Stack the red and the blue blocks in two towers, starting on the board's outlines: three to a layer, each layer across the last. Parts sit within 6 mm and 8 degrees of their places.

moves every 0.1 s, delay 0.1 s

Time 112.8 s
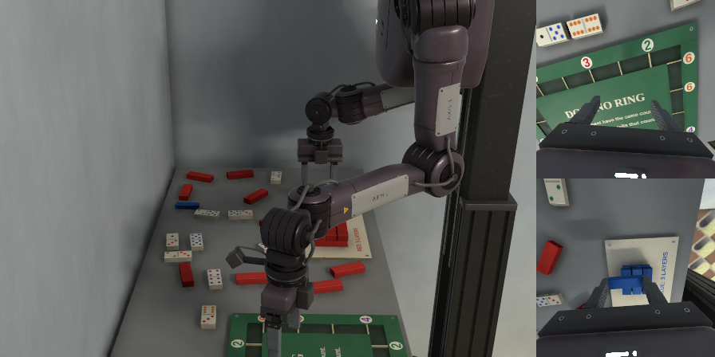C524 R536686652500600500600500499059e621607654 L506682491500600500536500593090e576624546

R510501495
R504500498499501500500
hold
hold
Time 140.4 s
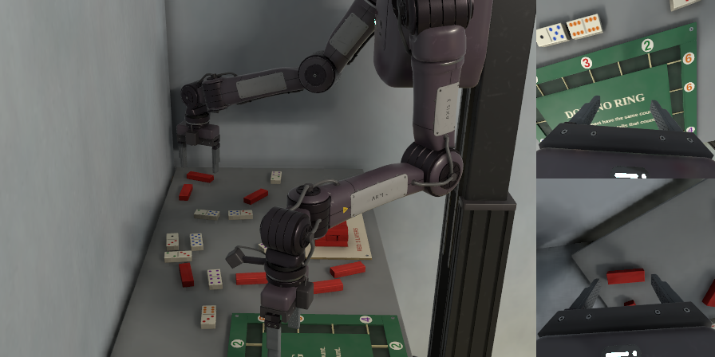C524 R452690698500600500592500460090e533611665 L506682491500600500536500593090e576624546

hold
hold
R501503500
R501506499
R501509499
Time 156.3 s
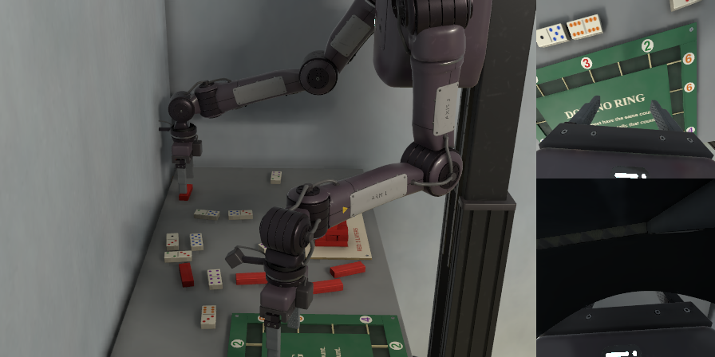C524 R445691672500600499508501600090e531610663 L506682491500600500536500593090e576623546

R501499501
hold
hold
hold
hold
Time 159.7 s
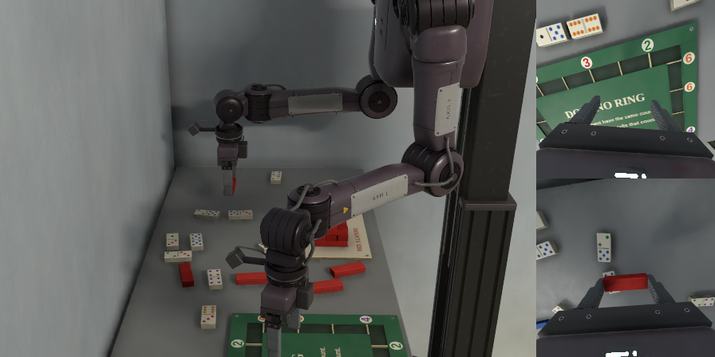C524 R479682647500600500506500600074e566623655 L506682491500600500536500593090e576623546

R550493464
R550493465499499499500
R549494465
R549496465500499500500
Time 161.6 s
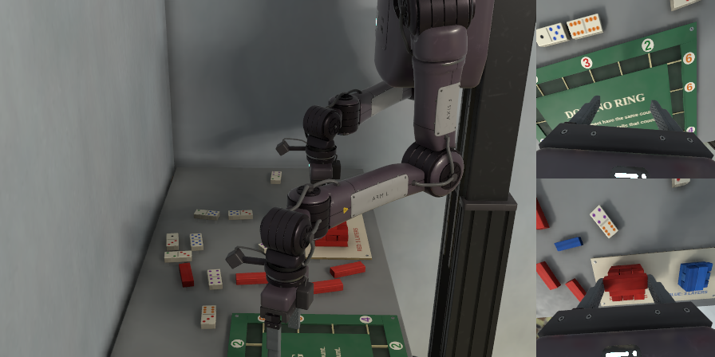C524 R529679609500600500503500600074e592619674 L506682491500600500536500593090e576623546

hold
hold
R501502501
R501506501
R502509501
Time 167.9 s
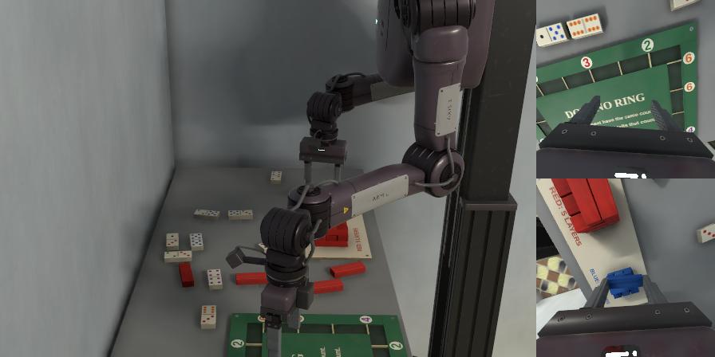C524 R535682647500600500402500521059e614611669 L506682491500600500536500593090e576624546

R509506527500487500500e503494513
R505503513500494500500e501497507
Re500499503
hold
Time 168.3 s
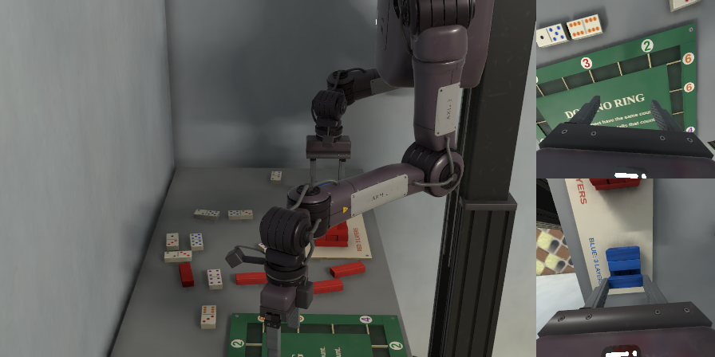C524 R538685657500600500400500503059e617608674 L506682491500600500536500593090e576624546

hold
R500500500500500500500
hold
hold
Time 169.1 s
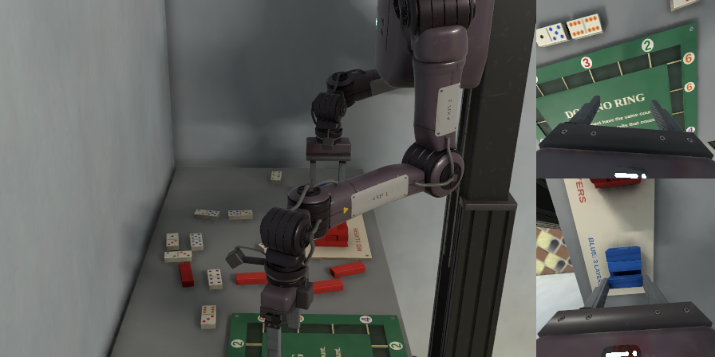C524 R538687657500600500400500503059e616607678 L506682491500600500536500593090e576624546

R500508499
R501506498
R501503498
R501501499500500500516
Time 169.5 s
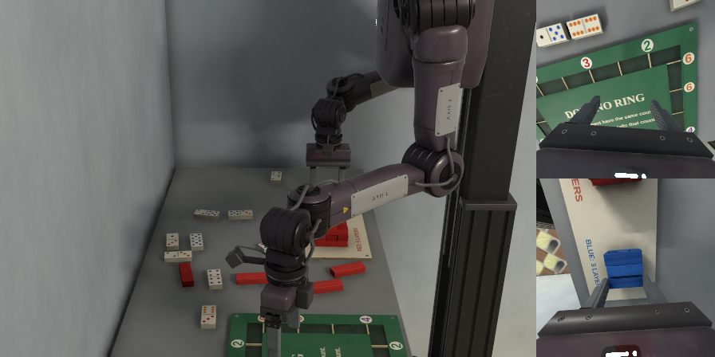C524 R538690656500600500400500503059e614606682 L506682491500600500536500593090e576624546

hold
hold
hold
hold
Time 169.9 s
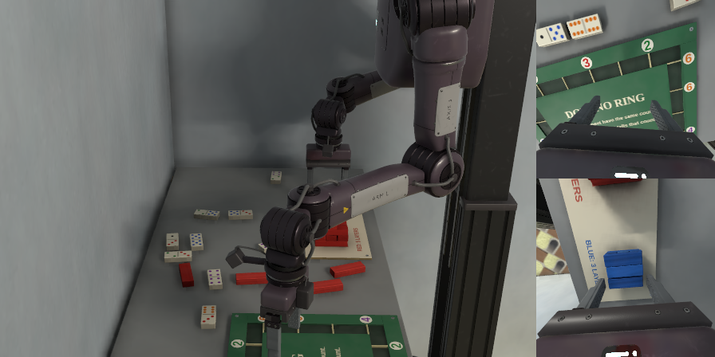C524 R538690656501600500400501503075e614607682 L506682491500600500536500593090e576624546

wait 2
R501497500
R500493500
R495488500500502500500
R487484502500505500500
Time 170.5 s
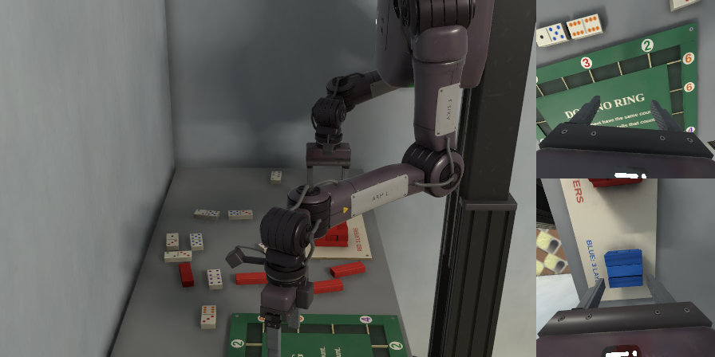C524 R538688656501600500400501503075e615608677 L506682491500600500536500593090e576624546

R474486504500509500500
R462491504501513500500
R453495504501517500500
R448496506500519500500
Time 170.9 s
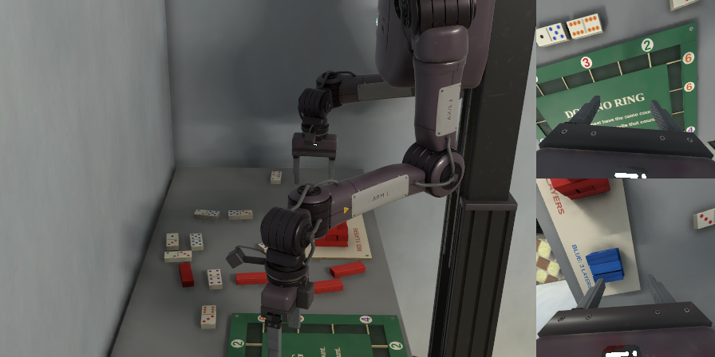C524 R524683658500600500402500520075e602619653 L506682491500600500536500593090e576624546

R446497506500519500500
R447498506500519500500
R454499506500516501500
R464499505501513501500
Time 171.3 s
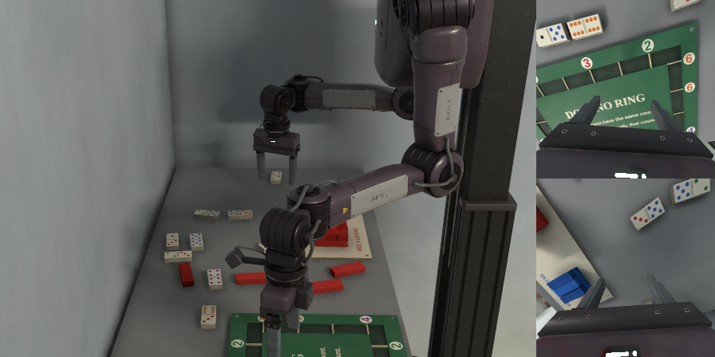C524 R500682660501600499412501547075e581623650 L506682491500600500536500593090e576624546

R478499504501508501500
R490500502500504501500
R497500500
hold
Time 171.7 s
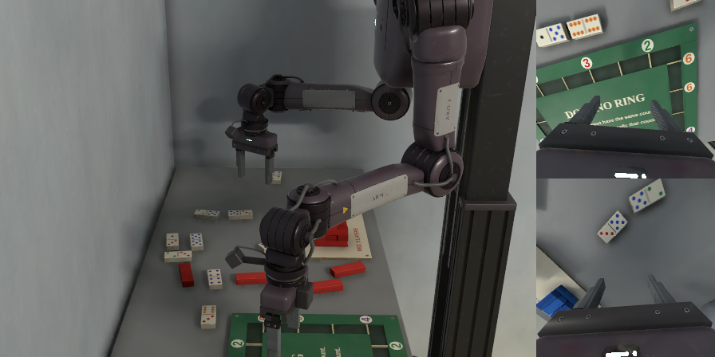C524 R491682662500600500418500557075e575624653 L506682491500600500536500593090e576624546

R501499501500500500500
hold
hold
L500499503500501500500
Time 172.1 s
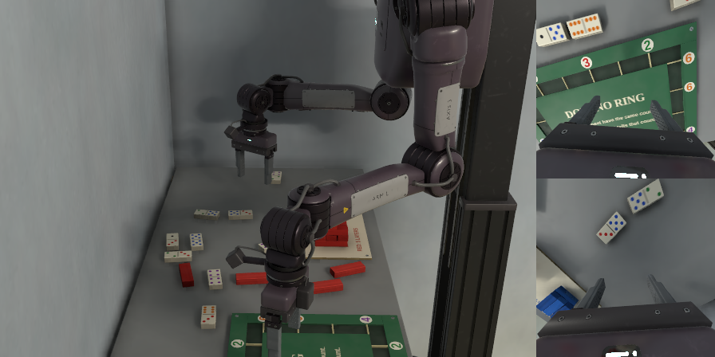C524 R491682662500600500418500557075e575624653 L506682491500600500536500593090e576624546

L499499508500503500500
L497498520500509500500
L495498532500514500500
L493498543500519500500
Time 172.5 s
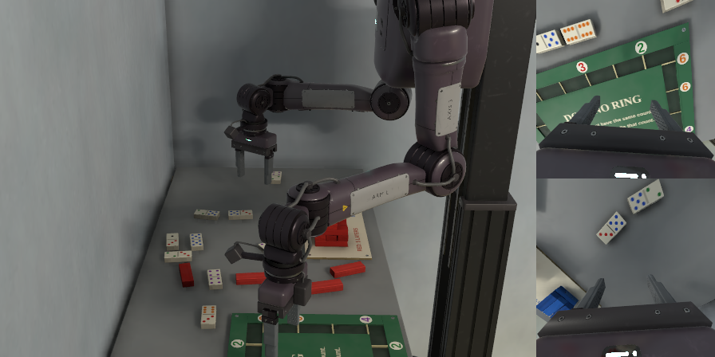C524 R491682662500600500418500557075e575624653 L505682498500600500545500589090e580623547

L490499551500522500500
L489501554500523500500
L489504555501524501500
L489506555501524501500
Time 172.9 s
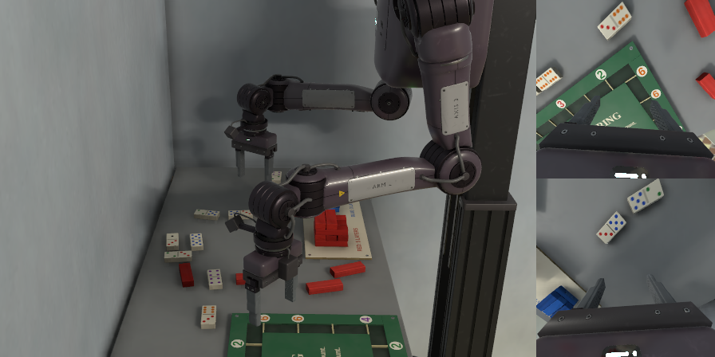C524 R491682662500600500418500557075e575624653 L500682520500600499573500569090e586622546

L489508554500524500500
L490510554500524500500
L489510554501524500500
L490509551501523500500
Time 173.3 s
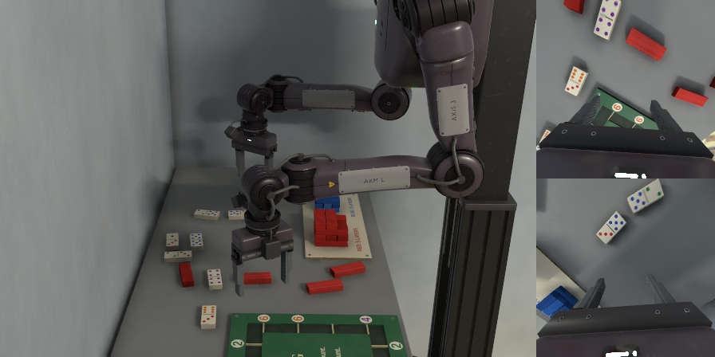C524 R491682662500600500418500557075e575624653 L495687545500600499593500537090e584623542

L491508547501520500500
L493506535500515501500
L495504523500510501500
L499502511501505500500
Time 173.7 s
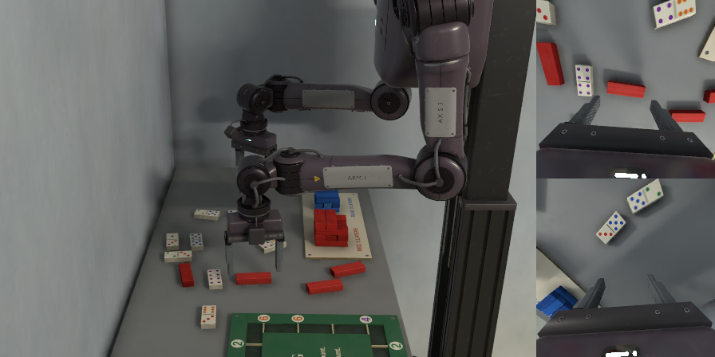C524 R491682662500600500418500557075e575624653 L492690562500600499599500512090e579623542

L500500504
hold
hold
hold
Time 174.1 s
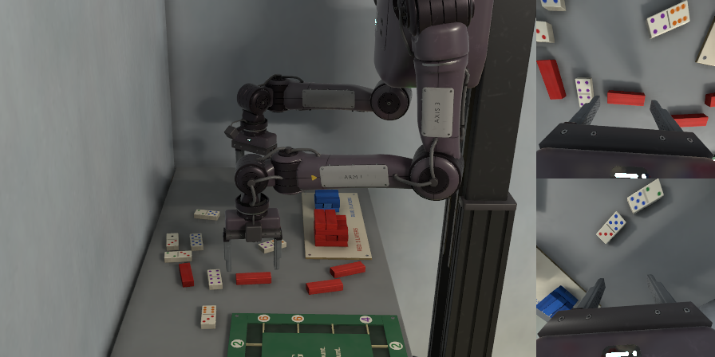C524 R491682662500600500418500557075e575624653 L491691565500600500600500508090e577624543

hold
L502499499
hold
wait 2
L501503500
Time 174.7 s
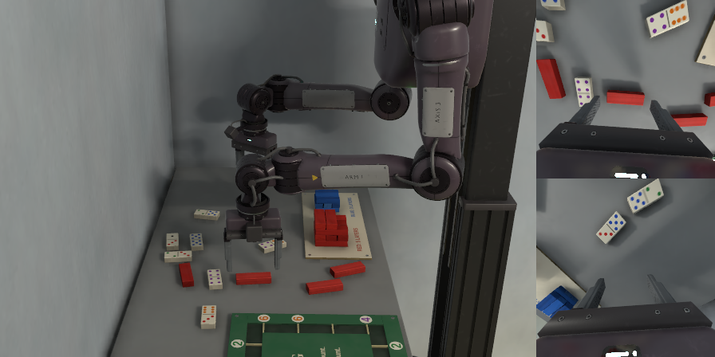C524 R491682662500600500418500557075e575624653 L492690565500600500600500508090e578624543

L502507499
L502510499
L502511500
L501510500
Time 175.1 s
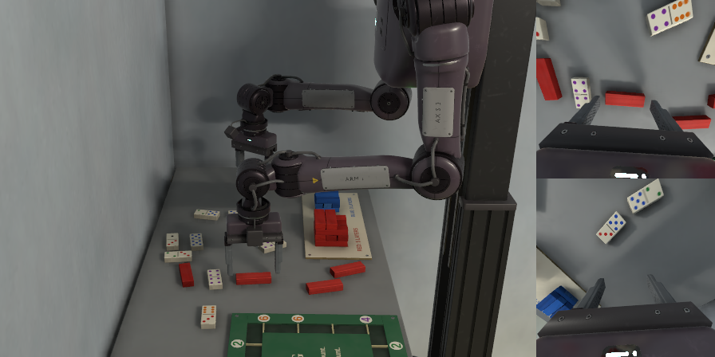C524 R491682662500600500418500557075e575624653 L492694565500600500600500508090e578624544

L500508500500500501483
L501505499
L501502499500500500460
L501500500500500500460
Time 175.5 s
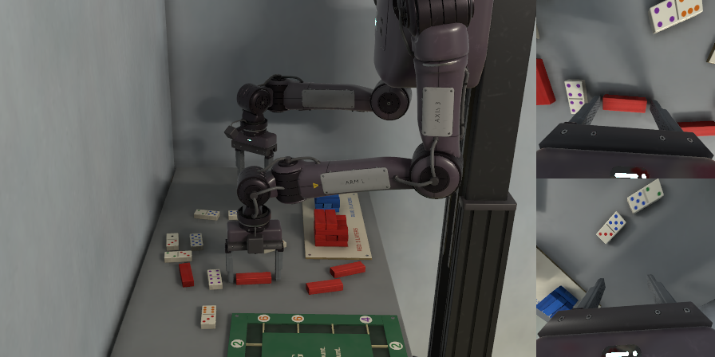C524 R491682662500600500418500557075e575624653 L492697565500600500600500508090e578624544

L500499500500500500460
L501499500500500500490
L501499500500500500490
L501495499500500500490
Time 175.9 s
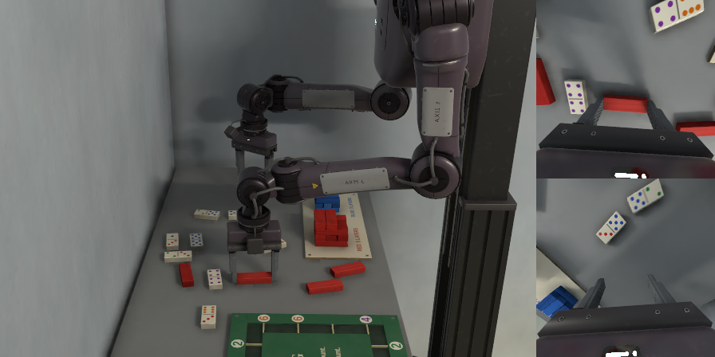C524 R491682662500600500418500557075e575624653 L492697565500600500600500508074e578624545

L501489500
L505480503500504500500
L510474507500509500500
L520476516500517500500
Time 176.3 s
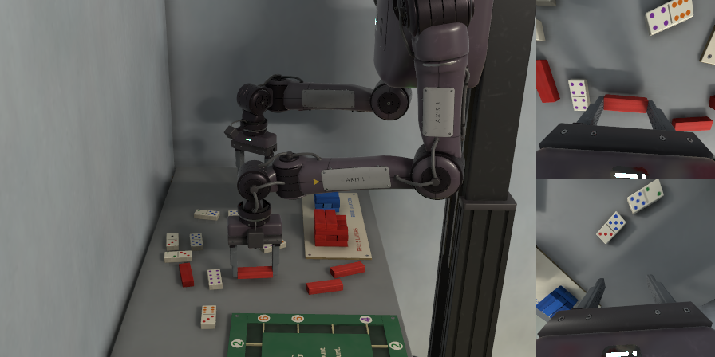C524 R491682662500600500418500557075e575624653 L493691566500600500600500503074e580623541

L529482524500525500500
L535487529500532500500
L539489532500536500500
L541490534500537499500
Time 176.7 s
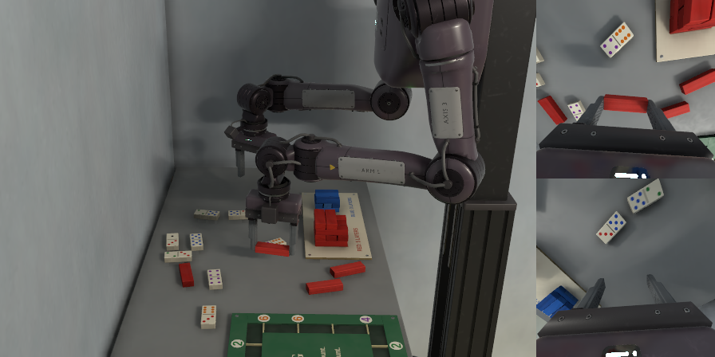C524 R491682662500600500418500557075e575624653 L504684575500600500595500469074e585622535

L541491535500537499500
L540491535501538500500
L540491534501538500500
L540494534500537499500
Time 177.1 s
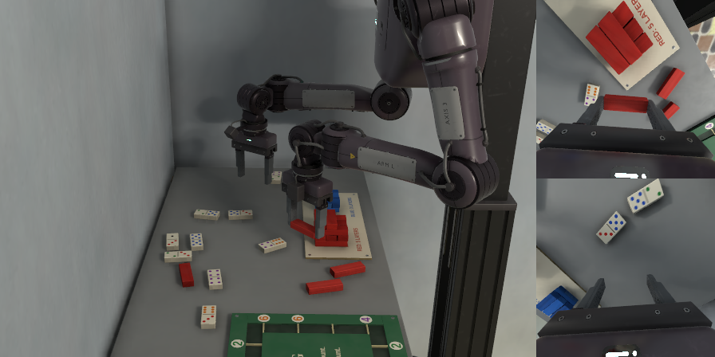C524 R491682662500600500418500557075e575624653 L525679592499600500556500417074e585620524

L539498533500535499500
L534500529500531500500
L527500523501525500500
L516500514501516499500
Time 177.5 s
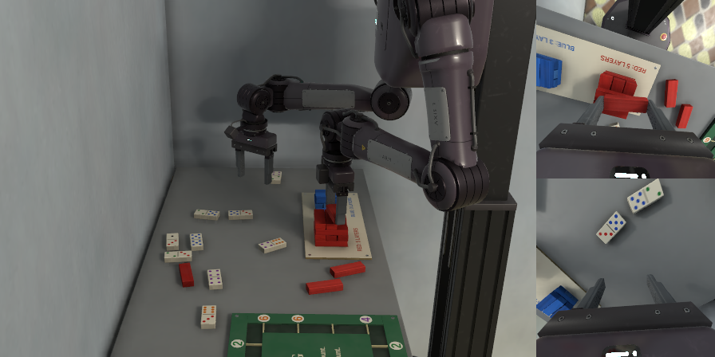C524 R491682662500600500418500557075e575624653 L539678604500600499513499401074e580621524

L508500507500507500500
L504500502500502500500
hold
hold
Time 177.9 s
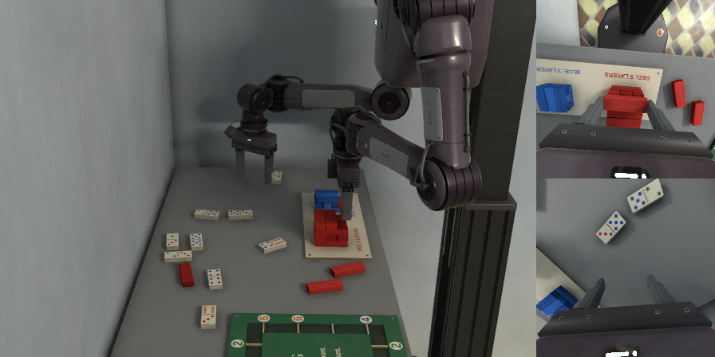C524 R491682662500600500418500557075e575624653 L544679608500600500497500400074e579621525

hold
L501503500
L500506500
L500509500
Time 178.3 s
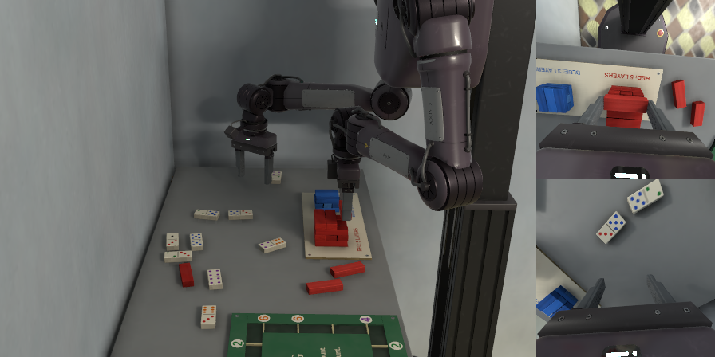C524 R491682662500600500418500557075e575624653 L544680608500600500497500400074e578621525

L500510500
L499509500
L499507499
L499504499
